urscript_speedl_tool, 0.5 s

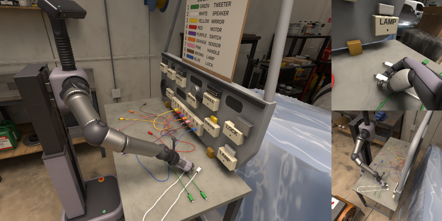R 141 660 630, 33 76 55, 82 6 -57, 3, tips 13 28 105, 13 50 106, 5 37 62, -8 34 55. Base. Camera 673, 1 48 88, 100 -3 0

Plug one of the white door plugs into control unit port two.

speedl(in_tool([0.025, -0.003, -0.031, 0.00, 0.00, 0.00]), a=5)
rq_move(255)
set_thumb([-0.001, -0.005, 0.002])
set_index([-0.001, 0.003, 0.002])
set_middle([0.000, 0.000, -0.008])
set_ring([0.000, -0.002, -0.005])
set_base([0.000, 0.000, 0.000])
